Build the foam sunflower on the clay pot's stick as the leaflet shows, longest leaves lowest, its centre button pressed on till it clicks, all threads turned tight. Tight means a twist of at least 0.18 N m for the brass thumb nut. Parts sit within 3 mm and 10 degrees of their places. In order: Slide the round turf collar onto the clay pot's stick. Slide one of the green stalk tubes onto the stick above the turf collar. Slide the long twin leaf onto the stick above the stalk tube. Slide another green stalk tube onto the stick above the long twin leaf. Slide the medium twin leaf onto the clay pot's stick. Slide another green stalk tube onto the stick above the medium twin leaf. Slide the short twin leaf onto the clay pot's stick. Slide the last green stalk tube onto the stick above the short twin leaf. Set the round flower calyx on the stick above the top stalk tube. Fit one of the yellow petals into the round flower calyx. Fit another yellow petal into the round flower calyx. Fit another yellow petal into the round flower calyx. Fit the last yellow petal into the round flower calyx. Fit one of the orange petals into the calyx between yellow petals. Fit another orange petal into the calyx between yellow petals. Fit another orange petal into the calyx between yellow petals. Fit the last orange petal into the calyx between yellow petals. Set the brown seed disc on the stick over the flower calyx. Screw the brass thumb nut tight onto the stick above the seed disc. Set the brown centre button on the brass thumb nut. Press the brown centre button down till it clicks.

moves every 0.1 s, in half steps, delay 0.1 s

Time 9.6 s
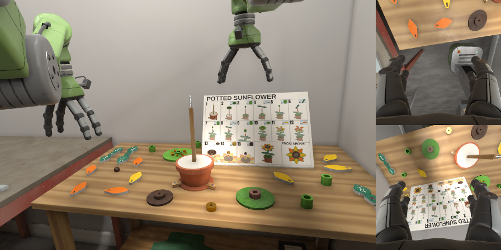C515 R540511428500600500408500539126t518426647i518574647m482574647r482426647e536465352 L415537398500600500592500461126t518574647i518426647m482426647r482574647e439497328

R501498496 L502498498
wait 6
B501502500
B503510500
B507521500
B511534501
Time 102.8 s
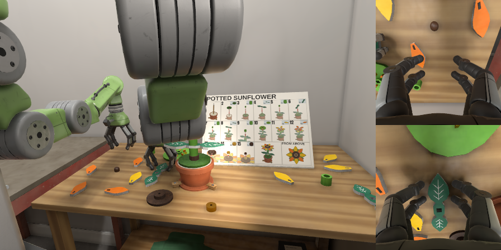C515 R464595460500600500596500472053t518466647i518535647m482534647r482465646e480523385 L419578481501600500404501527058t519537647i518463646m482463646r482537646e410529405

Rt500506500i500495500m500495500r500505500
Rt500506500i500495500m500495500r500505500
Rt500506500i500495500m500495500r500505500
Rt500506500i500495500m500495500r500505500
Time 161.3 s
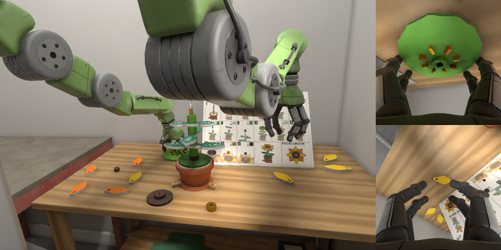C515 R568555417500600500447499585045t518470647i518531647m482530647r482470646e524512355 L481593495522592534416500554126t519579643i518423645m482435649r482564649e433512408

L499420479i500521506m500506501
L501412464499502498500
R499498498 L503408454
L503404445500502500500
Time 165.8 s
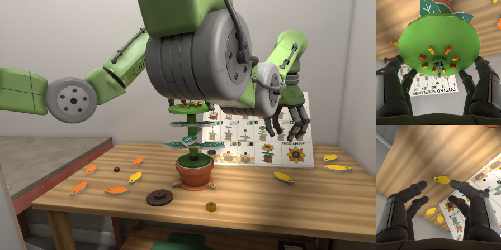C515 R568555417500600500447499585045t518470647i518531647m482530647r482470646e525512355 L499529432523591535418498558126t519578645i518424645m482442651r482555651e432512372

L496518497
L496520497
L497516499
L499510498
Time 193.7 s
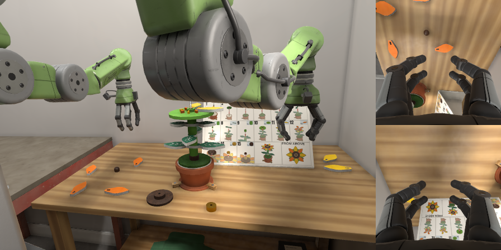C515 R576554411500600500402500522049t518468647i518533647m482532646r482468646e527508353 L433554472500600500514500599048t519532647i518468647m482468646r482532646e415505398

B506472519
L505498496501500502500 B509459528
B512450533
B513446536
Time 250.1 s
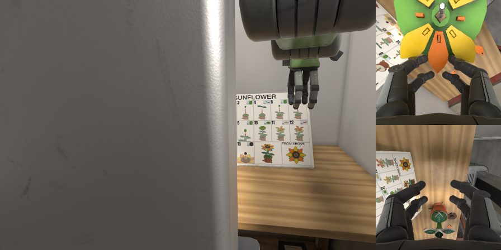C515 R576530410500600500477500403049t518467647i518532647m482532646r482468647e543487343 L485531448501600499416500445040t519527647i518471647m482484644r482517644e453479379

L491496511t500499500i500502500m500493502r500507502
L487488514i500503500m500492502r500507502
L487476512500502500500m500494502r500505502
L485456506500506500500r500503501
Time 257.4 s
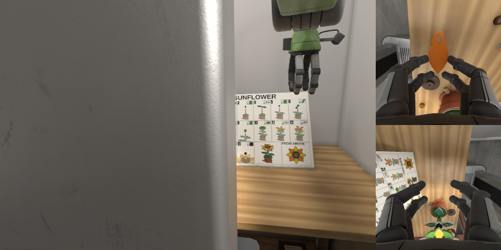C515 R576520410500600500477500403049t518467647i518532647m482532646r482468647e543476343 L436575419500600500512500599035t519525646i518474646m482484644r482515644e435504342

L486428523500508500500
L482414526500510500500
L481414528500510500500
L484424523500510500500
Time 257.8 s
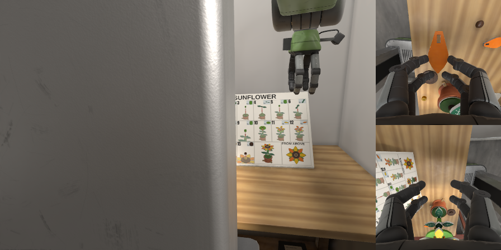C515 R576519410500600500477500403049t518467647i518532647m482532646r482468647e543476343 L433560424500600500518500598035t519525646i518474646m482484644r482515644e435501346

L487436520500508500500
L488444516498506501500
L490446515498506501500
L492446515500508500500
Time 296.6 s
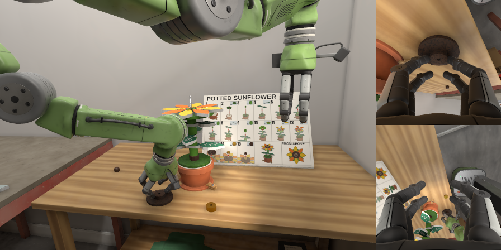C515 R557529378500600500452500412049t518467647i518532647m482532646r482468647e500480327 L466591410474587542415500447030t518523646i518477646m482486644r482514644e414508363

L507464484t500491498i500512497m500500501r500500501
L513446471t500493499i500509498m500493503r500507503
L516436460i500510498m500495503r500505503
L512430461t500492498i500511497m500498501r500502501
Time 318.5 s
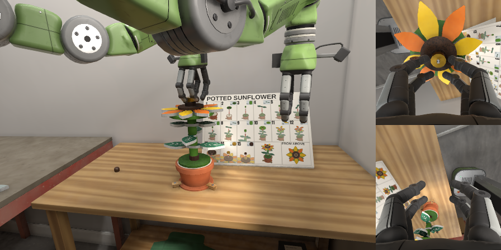C515 R557529378500600500452500412049t518467647i518532647m482532646r482468647e501483327 L501524428500600500547500588037t519527646i518474646m482481644r482519644e439481386

L497498518502376499500r500504501
L494498517502376499500
L488498514502376499500
L485498514500376500500
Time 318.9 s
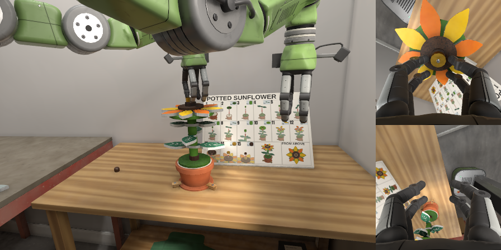C515 R557529378500600500452500412049t518467647i518532647m482532646r482468647e501483327 L501524431500600500462500593037t519527646i518474646m482475646r482525646e439476388

L483498510499376498500
L481498507499376498500
L479498503500376500500
L477500500500376500500
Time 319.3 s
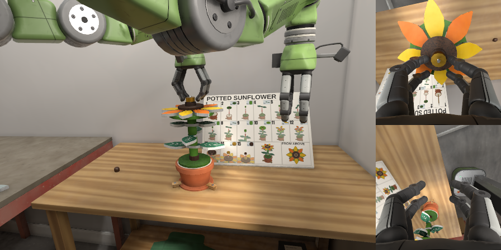C515 R557529378500600500452500412049t518467647i518532647m482532646r482468647e501483327 L499524434500600500404500530037t519526646i518474646m482475646r482526646e437471388

L479498496500378500500
L481500491500376500500
L483498487500376500500e487494489
Re501504502 L484498484500376500500e488500488
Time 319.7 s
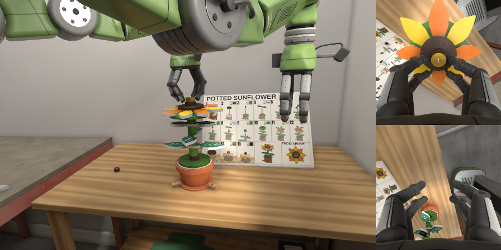C515 R557529378500600500452500412049t518467647i518532647m482532646r482468647e501483327 L495524433500600500417500445037t519526646i518474646m482475646r482526646e433467386

L487498482500376500500e491504489
Re501504502 L493498481500376500500e494498490
L498500480500376500500e498502492
Re497494499 L501498481500384500500e501504495
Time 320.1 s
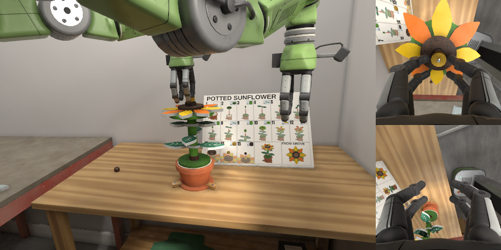C515 R557529378500600500452500412049t518467647i518532647m482532646r482468647e501484327 L493524430500600500489500401037t519526646i518474646m482475646r482526646e431468384

L499500487500424500500
hold
hold
hold
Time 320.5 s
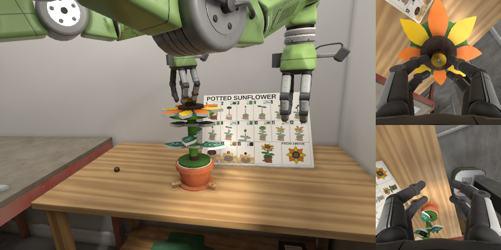C515 R557529378500600500452500412049t518467647i518532647m482532646r482468647e501484327 L493524428500600500544500410037t519526646i518474646m482475646r482526646e430468382

Lt500495500i500505500m500505500r500495500
L497498499500504500500t500490500i500511500m500510500r500490500
L497498499500506500500t500497500i500502500m500501500r500499500
L497498502499512498500t500495498i500509497m500509497r500491497
L495498508499548498500t500487495i500520492m500519492r500481493
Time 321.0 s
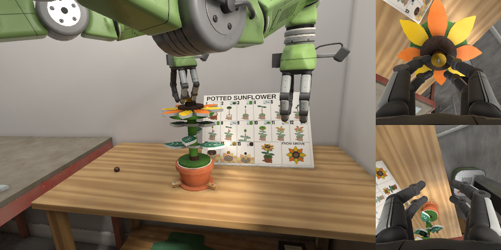C515 R557529378500600500452500412049t518467647i518532647m482532646r482468647e501484327 L493524428500600500541500409026t519521647i518479647m482481646r482519646e430468382

L494498513500590500500t500479491i500531485m500530486r500471486
L496498516500612500500t500479491
L500498516500616500500t500477491i500532485m500517492r500483492
Re501498502 L505498516500616500500e514522515
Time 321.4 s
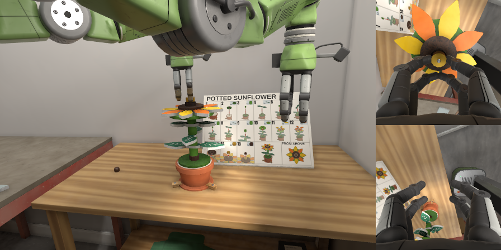C515 R557529378500600500452500412049t518467647i518532647m482532646r482468647e501484327 L493524430500600500490500400022t519519646i518481646m482495640r482506641e431470384

L506498515502616499500
L509498511502616499500t500477490r500483491
L512498509500616500500
L513498506500618500500
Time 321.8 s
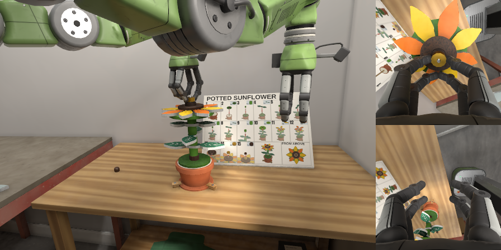C515 R557529378500600500452500412049t518467647i518532647m482532646r482468647e501483327 L494524433500600500421500439022t519519646i518481646m482495641r482506642e434474387

L514498504500618500500
L515498498500616500500
L513498495499616498500
L511498491499616498500
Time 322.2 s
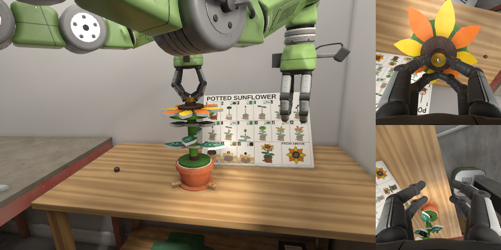C515 R557529378500600500452500412049t518467647i518532647m482532646r482468647e501483327 L498524434499600500402499518022t519519646i518481646m482495641r482506642e437476389

L510498489502616499500
L508498486502616499500
L504498484500616500500
L502498483500616500500
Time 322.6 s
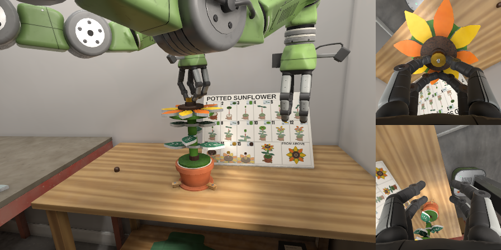C515 R557529378500600500452500412049t518467647i518532647m482532646r482468647e501483327 L501524432500600500447500585022t519518646i518481646m482495641r482506642e439479388

L499498482500616500500
L494498482500616500500
L490498483500616500500
L486498485500618500500e494508494
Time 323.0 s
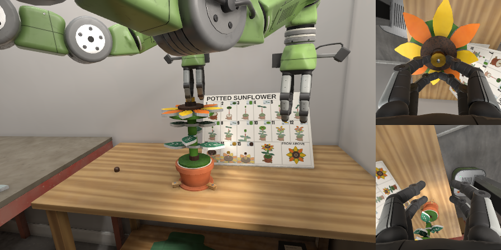C515 R557529378500600500452500412049t518467647i518532647m482532646r482468647e501483327 L502524428500600500526500597022t519518646i518481646m482495641r482506642e439482387

L485498486500616500500e490500494
L482498490500616500500
L480498493500616500500
L479498496500616500500
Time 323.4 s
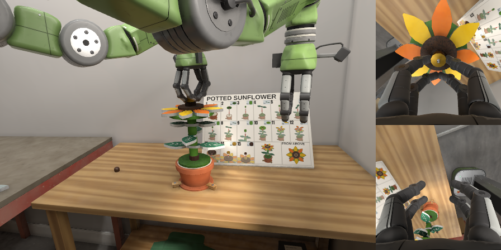C515 R557529378500600500452500412049t518467647i518532647m482532646r482468647e501483327 L499524426500600500589500546022t519518646i518481646m482495641r482506642e437484385

R497498499 L479498501500610500500
L487498501500570500500
L491496501500528500500
hold
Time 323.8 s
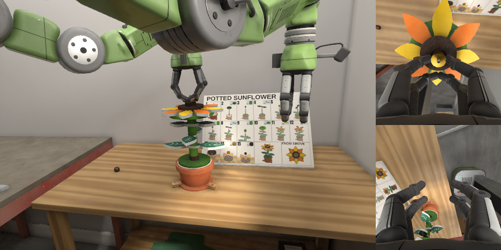C515 R557530377500600500452500412049t518467647i518532647m482532646r482468647e501483327 L496524425500600500597500477022t519519646i518481646m482495641r482506642e436487385

hold
L497498499500496500500t499483493i501525489m500513493r500487493
L497498499500488500500t500494498i500509497m500505498r500495498
L504498500500450500500t500501500i500499500m500499500r500501500
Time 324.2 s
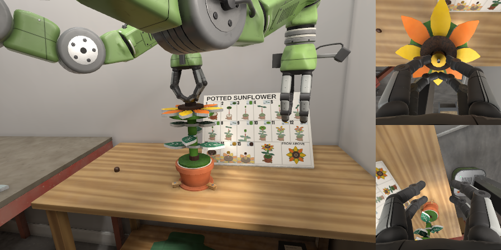C515 R557530378500600500452500412049t518467647i518532647m482532646r482468647e501483327 L496524425500600500597500476022t519519646i518481646m482495642r482506642e436487385

L511498498500408500500t501501500m500499500r500501500
L514498501500386500500t500501500i500498500m500498500r500501500
L514498504500382500500t500502500i500498500m500498500r500502500
L512498509502382499500t500505500i500495500m500492501r500508501
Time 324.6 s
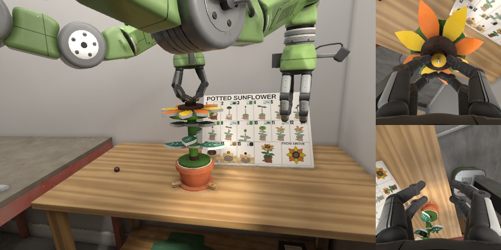C515 R557529378500600500452500412049t518467647i518532647m482532646r482468647e501483327 L498524425500600499596500529027t519522647i518479647m482493642r482508642e437484385

L509498511502382499500t500506500i500494500m500486503r500513503
L505498513500382500500t500503500i500496500m500486503r500514503
L504498514500382500500i500499500m500489503r500511503
L501498518500382500500t500499500
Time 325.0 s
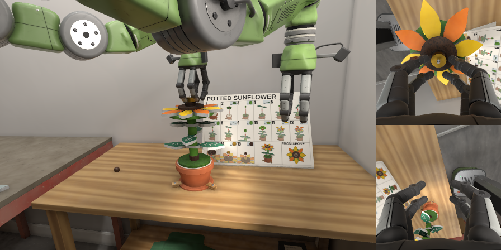C515 R557530378500600500452500412049t518467647i518532647m482532646r482468647e501483327 L501524428500600500543500590038t519527647i518473647m482481645r482519645e438479386

L497498518502382499500m500496501
L491498517502382499500
L488498514500382500500r500501500
L487498513500382500500r500501500
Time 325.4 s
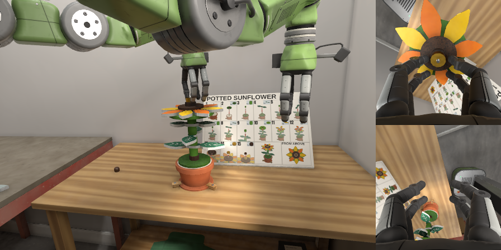C515 R557530378500600500452500412049t518467647i518532647m482532646r482468647e501483327 L501524431500600500461500592037t519526647i518474647m482475646r482525646e438474387

L483498510500382500500
L481498507500382500500
L479498503500382500500
L479498501500382500500
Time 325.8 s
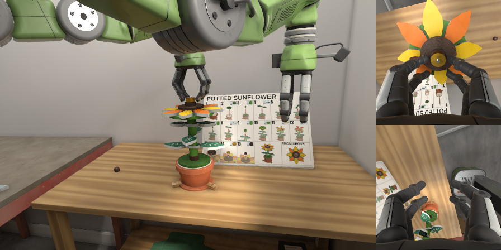C515 R557530378500600500452500412049t518467647i518532647m482532646r482468647e501483327 L498524434500600500405500532037t519526647i518474647m482475646r482526646e437470388

L479498496500382500500
L482498492500382500500e486498492
L482500490500382500500e488506491
L485500486500382500500e488510491
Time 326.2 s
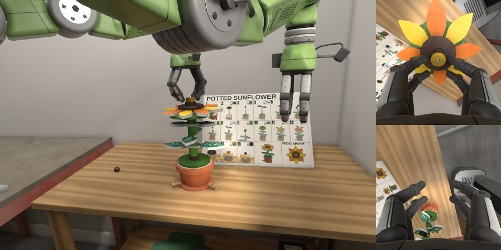C515 R557529378500600500452500412049t518467647i518532647m482532646r482468647e501483327 L495523433500600500413500451037t519526647i518474647m482474646r482526646e433467387

L488498484500382500500e489500490
L492500482500382500500e492502491
L496498481500382500500
L498500480500382500500e498502492
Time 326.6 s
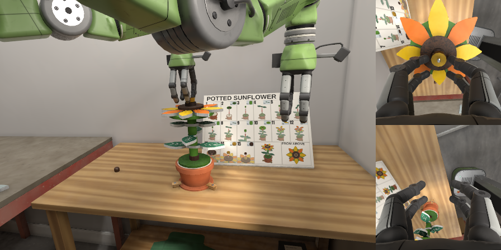C515 R557529378500600500452500412049t518467647i518532647m482532646r482468647e501483327 L493523431500600500479500402037t519526647i518474647m482474646r482526646e431468384

L502498483500390500500e499502494
L500500488500428500500
L499496494500472500500
L496498498
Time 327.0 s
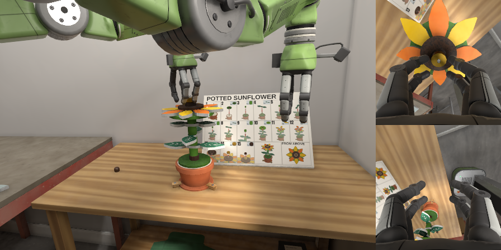C515 R557529378500600500452500412049t518467647i518532647m482532646r482468647e501483327 L493524427500600500548500412037t519526647i518474647m482474646r482526646e430468382

hold
Lt500497500i500503500m500502500r500497500
Lt500491500i500509500m500508500r500492500
L497498499500504500500t500498499i500503499m500502499r500497499
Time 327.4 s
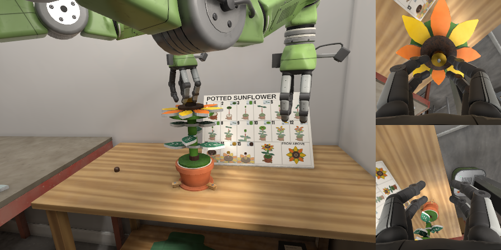C515 R557529378500600500452500412049t518467647i518532647m482532646r482468647e501483327 L493524427500600500550500413033t519525647i518475647m482475646r482524646e430467382

Lt500491497i500514496m500513496r500486496
L497498502500512500500t500484493i500523490m500522491r500477490
L495498508499550498500t500478491i500531486m500529487r500471487
L494498513499592498500i500529486m500520490r500480490
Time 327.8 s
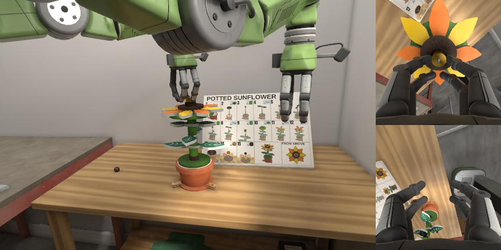C515 R557529378500600500452500412049t518467647i518532647m482532646r482468647e501483327 L493524428500600500543500410023t519520646i518481646m482493641r482506641e431467383

L496498516502612499500t500477491i500531486m500516493r500485493
L500498516502616499500
Re501498502 L505498516500618500500e514520515
L506498515500618500500i500531485
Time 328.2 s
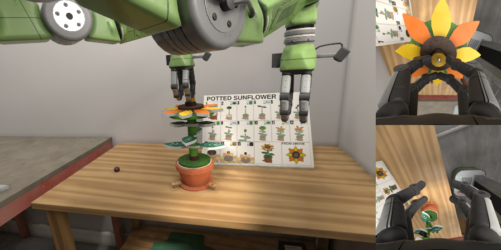C515 R557529378500600500452500412049t518467647i518532647m482532646r482468647e501483327 L493524431500600500466500406022t519519646i518481646m482494641r482505641e431470384

L510498513500618500500
L512498509500618500500
L515498505500618500500
L515498503499618498500
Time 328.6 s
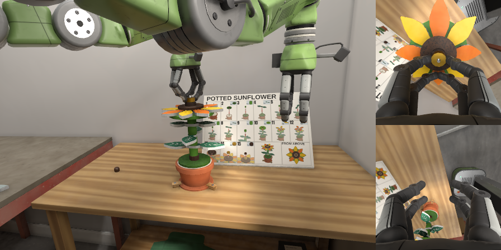C515 R557529378500600500452500412049t518467647i518532647m482532646r482468647e501483327 L496524434499600500407499462022t519519646i518481646m482495641r482505641e435474387

L515498498499618498500
L515498494501618497500
L513498490502618499500
L512498488502618499500
